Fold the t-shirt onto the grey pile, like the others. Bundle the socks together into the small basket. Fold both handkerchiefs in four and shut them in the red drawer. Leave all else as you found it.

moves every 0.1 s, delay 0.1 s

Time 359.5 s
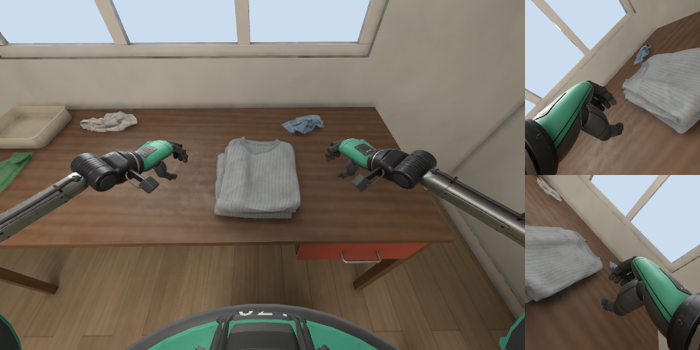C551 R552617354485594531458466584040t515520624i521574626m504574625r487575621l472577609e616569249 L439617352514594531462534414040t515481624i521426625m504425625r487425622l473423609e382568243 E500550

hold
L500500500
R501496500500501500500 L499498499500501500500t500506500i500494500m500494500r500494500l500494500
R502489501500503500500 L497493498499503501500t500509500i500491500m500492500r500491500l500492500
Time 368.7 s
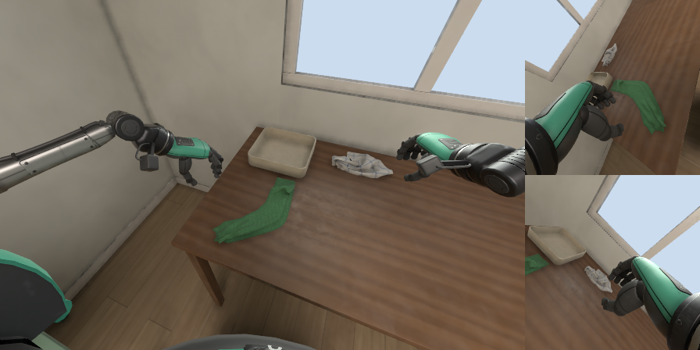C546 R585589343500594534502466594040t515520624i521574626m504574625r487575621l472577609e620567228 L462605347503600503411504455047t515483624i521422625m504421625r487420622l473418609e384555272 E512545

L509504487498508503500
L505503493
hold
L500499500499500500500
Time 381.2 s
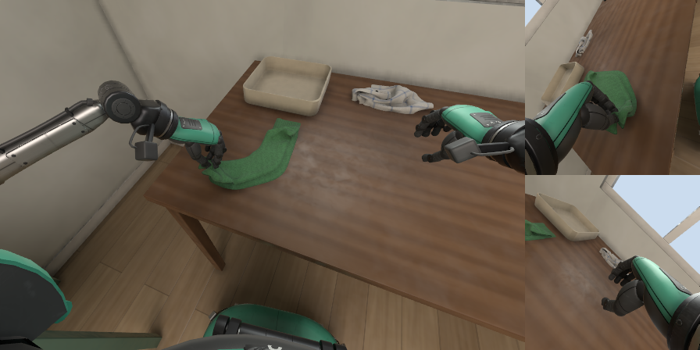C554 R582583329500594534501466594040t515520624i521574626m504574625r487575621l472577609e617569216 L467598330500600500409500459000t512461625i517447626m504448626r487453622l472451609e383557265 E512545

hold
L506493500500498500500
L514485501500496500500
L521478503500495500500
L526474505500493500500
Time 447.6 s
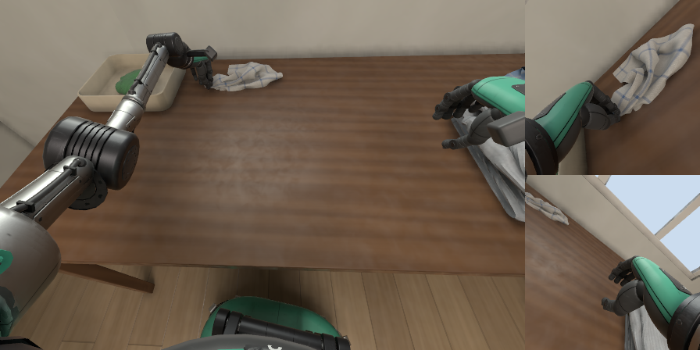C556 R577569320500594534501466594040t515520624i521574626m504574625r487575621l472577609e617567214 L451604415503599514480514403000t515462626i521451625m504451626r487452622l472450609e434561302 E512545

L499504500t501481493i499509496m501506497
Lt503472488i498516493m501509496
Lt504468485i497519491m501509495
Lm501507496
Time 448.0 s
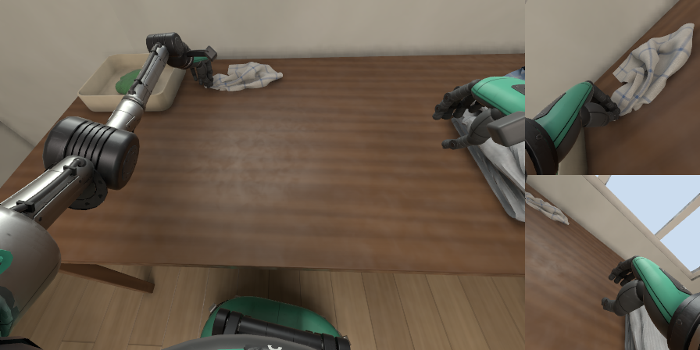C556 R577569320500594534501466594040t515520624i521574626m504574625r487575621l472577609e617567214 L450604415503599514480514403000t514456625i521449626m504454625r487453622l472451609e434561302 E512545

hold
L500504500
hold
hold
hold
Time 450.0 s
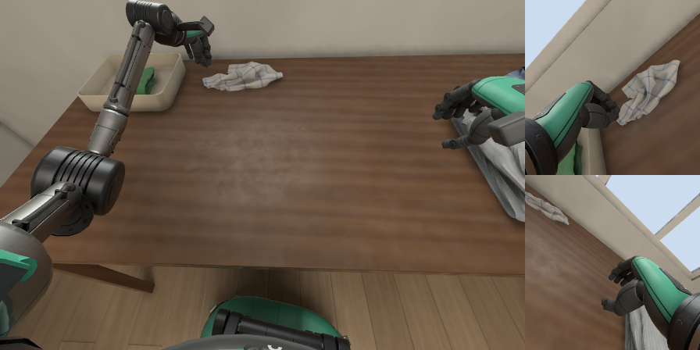C556 R577569320500594534501466594040t515520624i521574626m504574625r487575621l472577609e617567214 L456580405505597524482524405000t515456624i522447626m504453624r487449622l472447609e426569295 E512545

L502492497501500500500t500495498i499506498m500498501
Lt500501500i500504499m500497502
hold
Lt500500499i500504499m499498501
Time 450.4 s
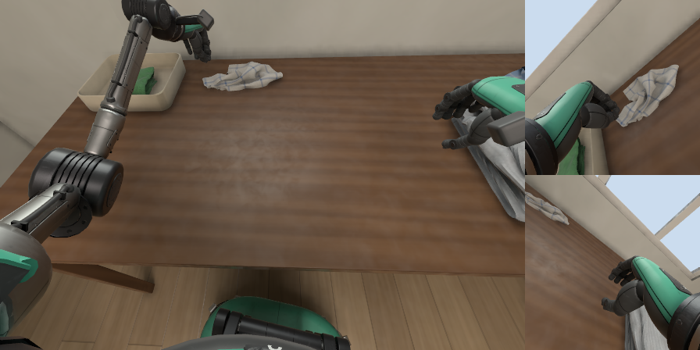C556 R577569320500594534501466594040t515520624i521574626m504574625r487575621l472577609e617567214 L456578404505597525482526405000t515455624i522446626m504452624r487449622l472447609e425569294 E512545

Lm499498501
L500500499
hold
L499501501499500500500t500500499i500501500m500497501r500499500l500498500
L498502504498500500500t500510501i501489502m499490501r500490501l499491501
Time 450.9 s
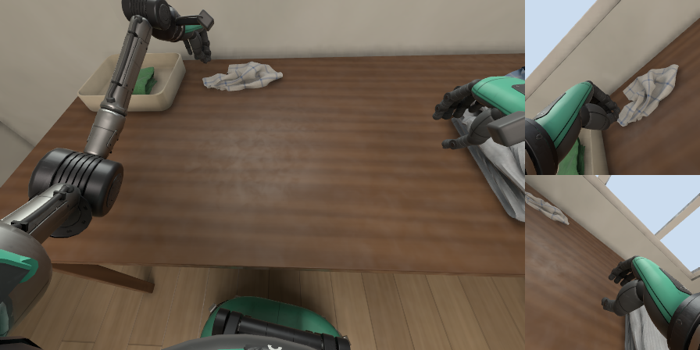C556 R577569320500594534501466594040t515520624i521574626m504574625r487575621l472577609e617567214 L456578403505597525482526405000t515456623i522447626m503451625r487449622l472447609e425569294 E512545

L497505507497500500500t500522501i500480501m499479501r500483501l499480501
L495508510496499501500t500526501i500477499m501476501r500480500l500478500
L494510511495499501500t500518500i499489498m501483500r501488499l501485499
L495510511494499501500i499492498m501492499r500490499l501492499
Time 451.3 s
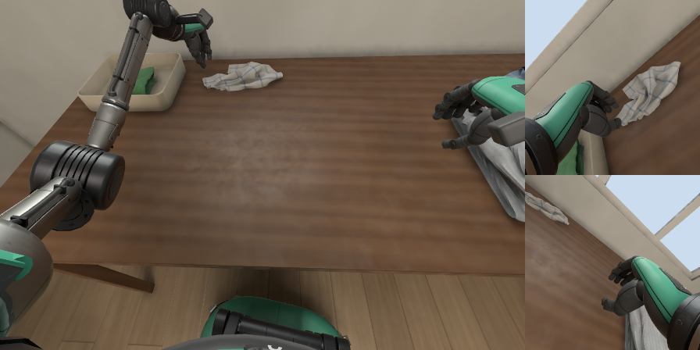C556 R577569320500594534501466594040t515520624i521574626m504574625r487575621l472577609e617567214 L455580406504598521482521404029t514475624i522431628m502431626r487433623l471429610e427567297 E512545

L496510510495499501500
L496511510496499501500r500496500
L496512509496499501500t501499501
L496513509497499501500
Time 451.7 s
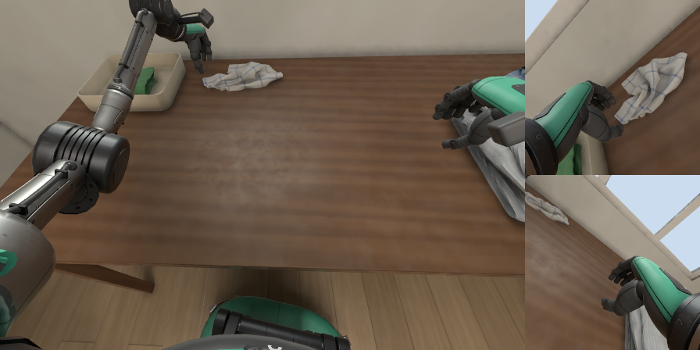C556 R577569320500594534501466594040t515520624i521574626m504574625r487575621l472577609e617567214 L453585411503599513483513402045t514484624i521424626m503424625r487423622l472421609e431561301 E512545

L496513508497500501500i500501500
L497513508497500501500
L498512507497500501500
L498510506
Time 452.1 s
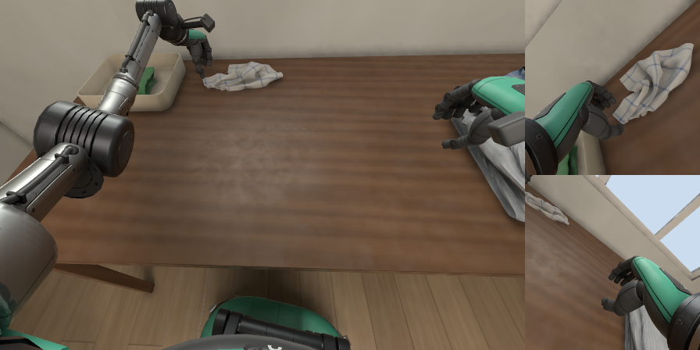C556 R577569320500594534501466594040t515520624i521574626m504574625r487575621l472577609e617567214 L451591414502600507483507402044t515482625i521424626m503423625r488423622l472421609e435555304 E512545

L500506503499500500500
L500503501
hold
hold
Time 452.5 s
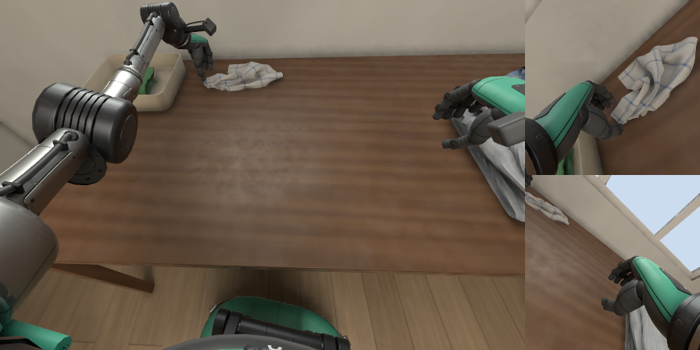C556 R577569320500594534501466594040t515520624i521574626m504574625r487575621l472577609e617567214 L451594416502600505483505402043t515482625i521424626m503423625r488423622l472421609e438550306 E512545

hold
hold
L499499500
hold
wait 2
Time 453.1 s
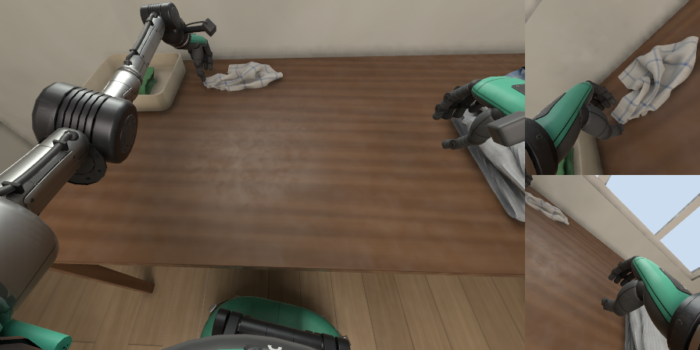C556 R577569320500594534501466594040t515520624i521574626m504574625r487575621l472577609e617567214 L451594416501600505483505402043t515482625i521424626m503423625r488423622l472421609e438550306 E512545

L500506499
L500513499
L500517500
L501515500
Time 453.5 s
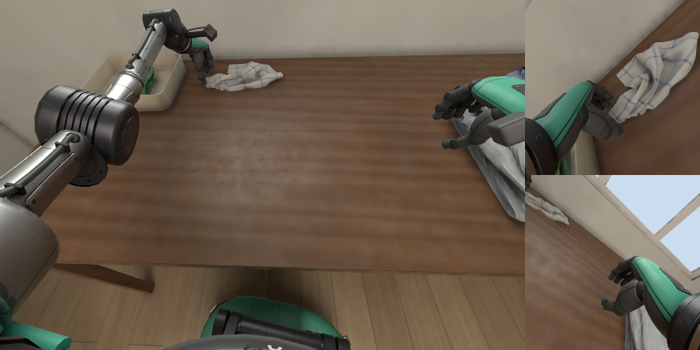C556 R577569320500594534501466594040t515520624i521574626m504574625r487575621l472577609e617567214 L451598415501600505483505402043t515482625i521424626m503423625r488423622l472421609e438551306 E512545

L501508500
L500503500
hold
hold
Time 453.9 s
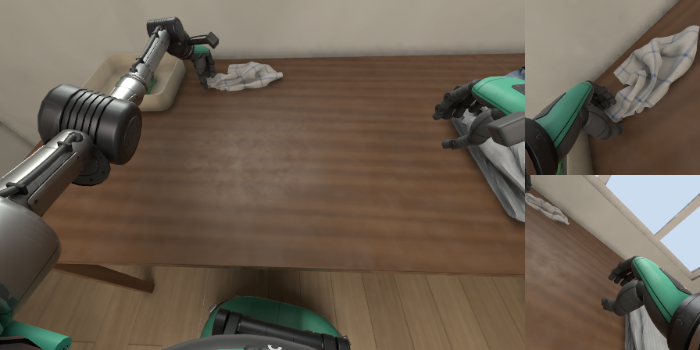C556 R577569320500594534501466594040t515520624i521574626m504574625r487575621l472577609e617567214 L451601416501600505483505402043t515482625i521424626m503423625r488423622l472421609e439551306 E512545

L500501500
L500503500
L500504500
L500504500
L500504500
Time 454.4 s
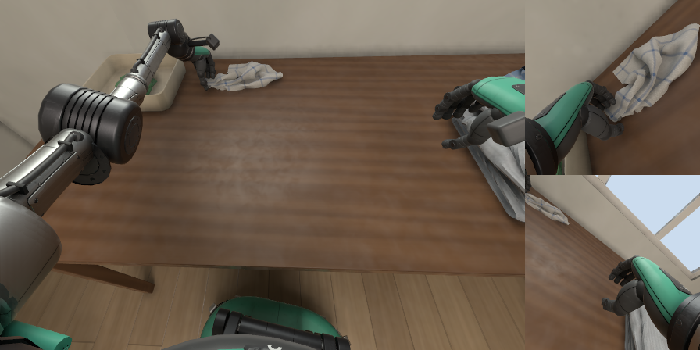C556 R577569320500594534501466594040t515520624i521574626m504574625r487575621l472577609e617567214 L451602416501600505483505402043t515482625i521424626m503423625r488423622l472421609e440550306 E512545

L500504500
L500505500
L500505500
L500500500
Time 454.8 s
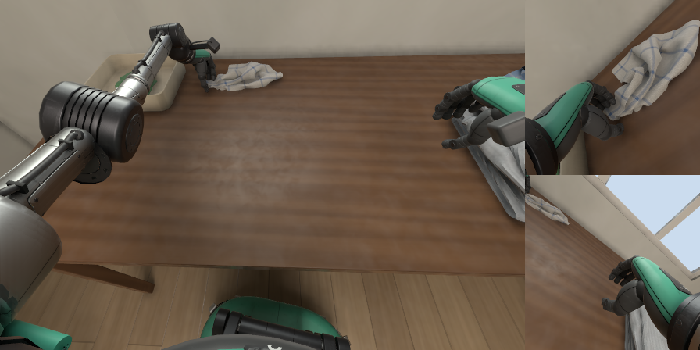C556 R577569320500594534501466594040t515520624i521574626m504574625r487575621l472577609e617567214 L451604416501600505483505402044t515483625i521424626m503423625r488423622l472421609e440550306 E512545

Lt500500499
L500500500
hold
hold
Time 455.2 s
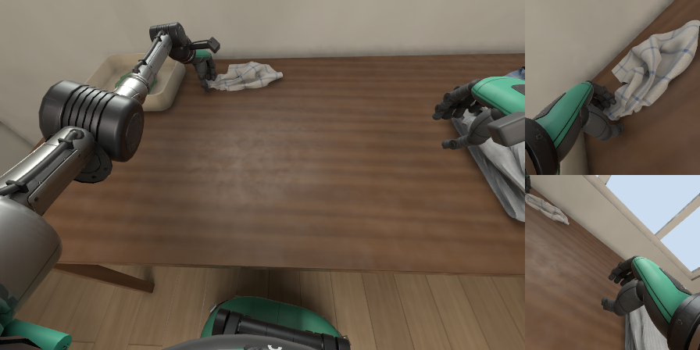C556 R577569320500594534501466594040t515520624i521574626m504574625r487575621l472577609e617567214 L451604416501600505483505402043t515482624i521424626m503423625r488423622l472421609e440550306 E512545

hold
hold
L499501500
L499502500
L500503500
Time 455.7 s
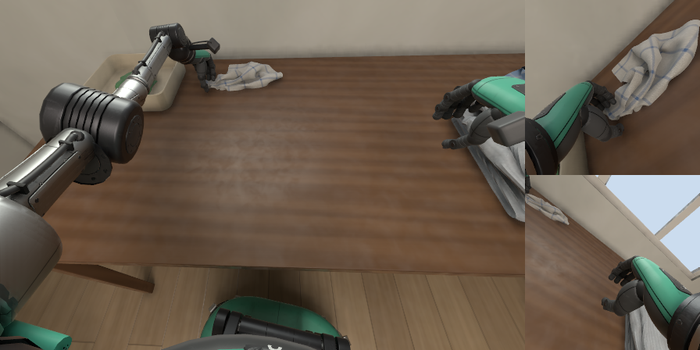C556 R577569320500594534501466594040t515520624i521574626m504574625r487575621l472577609e617567214 L451604416501600505483505402043t515482624i521424626m503423625r488423622l472421609e440550306 E512545

hold
Lt500500501i500499500
hold
Li500499499
L500504500
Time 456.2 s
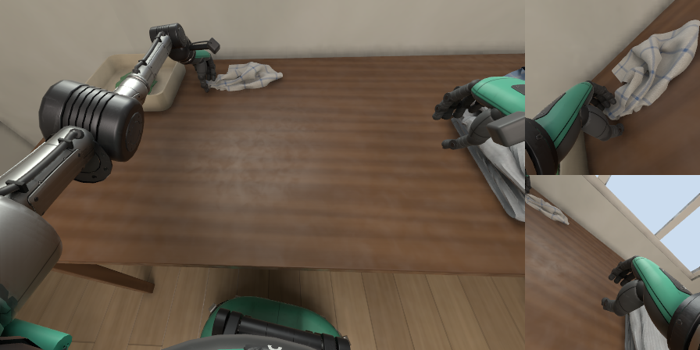C556 R577569320500594534501466594040t515520624i521574626m504574625r487575621l472577609e617567214 L451604416501600505483505402044t515482625i521424626m503423625r488423622l472421609e440549307 E512545

Lt499501500
hold
Lt500497500i500502501m501504500r500504500l500503500
Lt500495500i500503501m501505500r500505500l500504500
Li500504501m500505500r500505500l500504500
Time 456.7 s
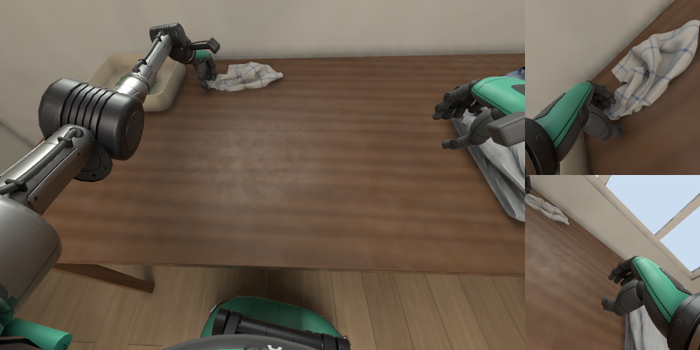C556 R577569320500594534501466594040t515520624i521574626m504574625r487575621l472577609e617567214 L451604416501600505483505402043t515482625i521424625m504424625r488424622l472422609e441549307 E512545

Lt500495500i500505500m500505500r500505500l500505500
Lt500494500i500506500m500505500r500505500l501505500
Li500507500m500505500r500505500l501505500
L500504500t500493500i500506500m500505500r500506500l500505500
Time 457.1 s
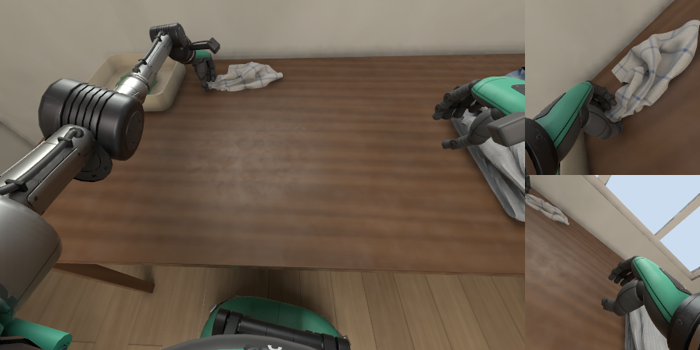C556 R577569320500594534501466594040t515520624i521574626m504574625r487575621l472577609e617567214 L451604416501600505483505402035t515480625i521429626m504431625r488431622l472428609e441549307 E512545

Lt500493500i500507500m500505500r500505500l500505500
Lt500493499i500507499m500505500r500506500l500505500
Lt500492499i500507499m500505500r500506500l500506500
Li500507500m500505500r500506500l500505500
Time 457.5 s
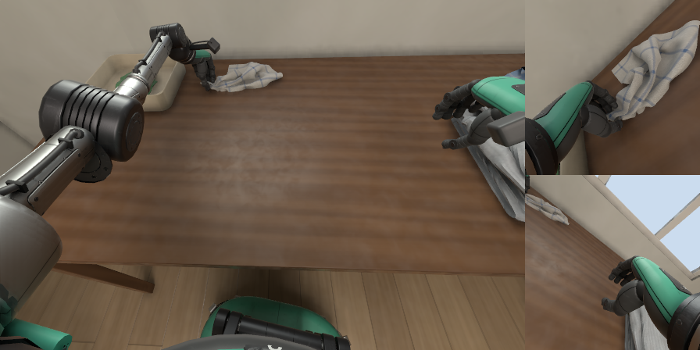C556 R577569320500594534501466594040t515520624i521574626m504574625r487575621l472577609e617567214 L451604416501600505483505402022t515474625i521436626m504437625r488438622l472434609e441549307 E512545

Lt500495500m500505500r500506500l500506500
Lt500496500i500506500m500505500r500506500l500506500
Lt500495500i500508499m500505500r500506500l500506500
Lt500494500i500504499m500505500r500506500l500506500
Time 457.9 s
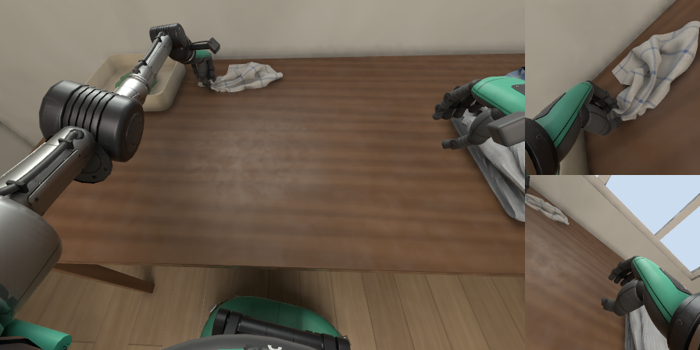C556 R577569320500594534501466594040t515520624i521574626m504574625r487575621l472577609e617567214 L451604416502600506483506402011t515468625i521440627m504444625r487445622l472441610e440550307 E512545

Lt500493500m500506500r500506499l500506500
Lt501492499m500506499l500506500
Lt501491499m500506499
Lt501491499r500501500
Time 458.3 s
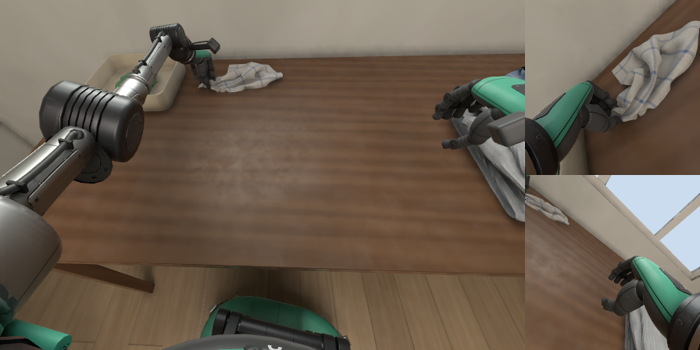C556 R577569320500594534501466594040t515520624i521574626m504574625r487575621l472577609e617567214 L451604416502600506483506402004t514465625i521442626m504450626r487452621l472449610e440550307 E512545

Lt501493498i499505499m500502499
Lt501487496i499509498m500504498
Lt502481493i499512496m501506497
Lt502481493
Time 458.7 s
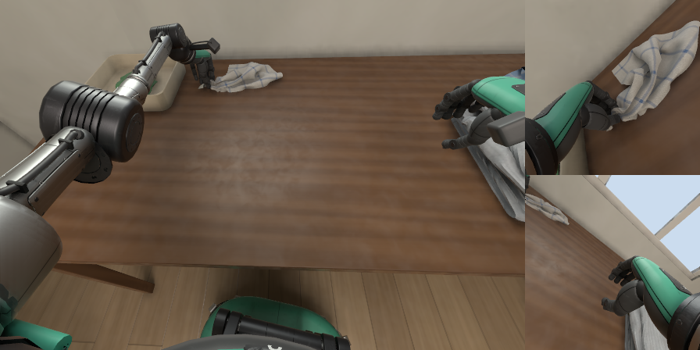C556 R577569320500594534501466594040t515520624i521574626m504574625r487575621l472577609e617567214 L451604416502600506483506402001t515463625i521443626m503450626r487453621l472451610e440550307 E512545

Lt502481493
hold
hold
L500504499
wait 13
L501498498500500500500
L502495495501500500500
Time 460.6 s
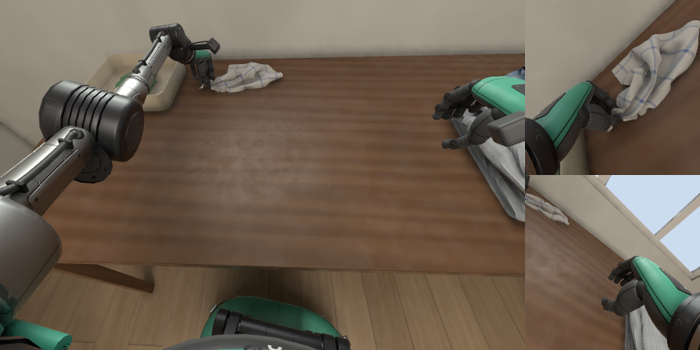C556 R577569320500594534501466594040t515520624i521574626m504574625r487575621l472577609e617567214 L451604416501600506483506402000t515462625i521444626m504450626r487453621l472451610e440550307 E512545

L503490493502500500500
L504484491503500500500
L505480490504500499500
L505481490504500499500
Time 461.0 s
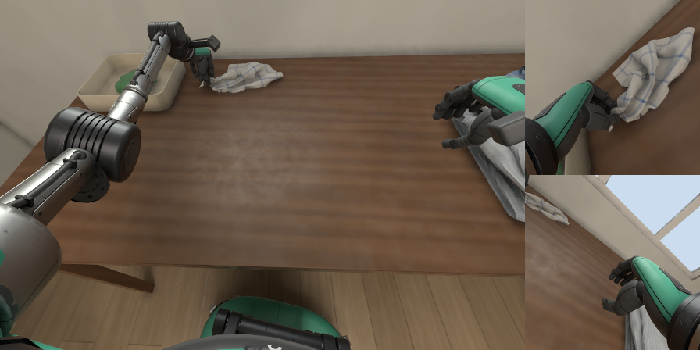C556 R577569320500594534501466594040t515520624i521574626m504574625r487575621l472577609e617567214 L452600413501600509483509402000t515462625i521445626m504449627r487453621l472451610e436559302 E512545

L505482491504500499500
L505483492503500500500
L504486493502500500500
L503489495502500499500
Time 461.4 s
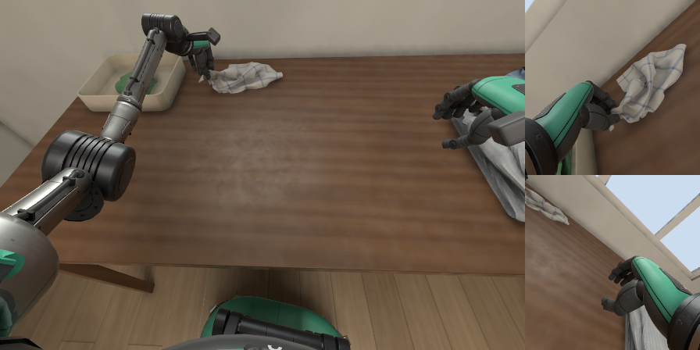C556 R577569320500594534501466594040t515520624i521574626m504574625r487575621l472577609e617567214 L454592410502599515484515402000t515462625i521445626m504449627r487453621l472451610e431565299 E512545

L501495497
L500498499500500500500
hold
hold
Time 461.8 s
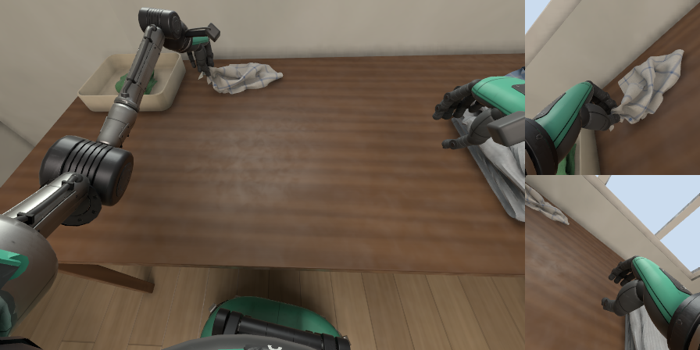C556 R577569320500594534501466594040t515520624i521574626m504574625r487575621l472577609e617567214 L455589408502599516484517403000t515462625i521445626m504449627r487453621l472451610e430566298 E512545

hold
L503492497
L506484494501501500500
L509475489503502499500
L512470486503502499500
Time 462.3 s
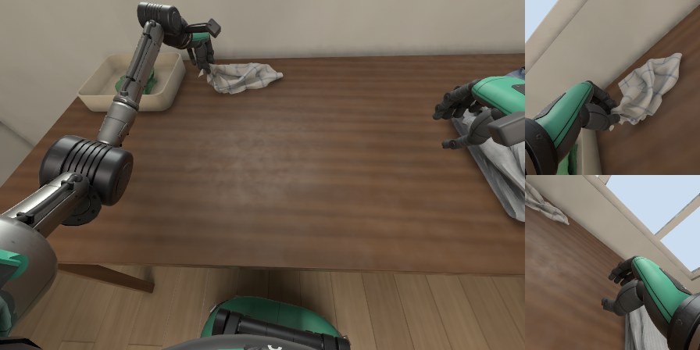C556 R577569320500594534501466594040t515520624i521574626m504574625r487575621l472577609e617567214 L456586407503599517483517403000t515462625i521445626m504449627r487453621l472451610e430566298 E512545

L514468485503502499500
L515468485503503499500
L516469485503503500500
L517470484502502500500
